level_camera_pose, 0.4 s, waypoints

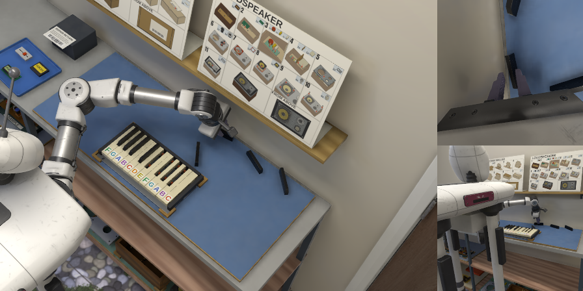R 118 1429 1092, 30 90 32, -44 43 -78, 24. Base. Camera 1480, 6 81 58, 100 -7 0
R530857523530590532456543422024 B500500500

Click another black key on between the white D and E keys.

R530860523529591530455541420000
